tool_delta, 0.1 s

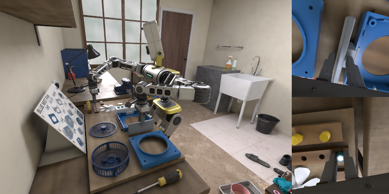R -417 469 1070, 1 100 0, -52 0 86, 14. L -13 427 696, 1 100 1, -40 0 92, 24. Base. Camera 514, 1 36 93, 100 -3 0

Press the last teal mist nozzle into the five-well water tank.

R500500500500500500486 L500500500500500500500 B500500500
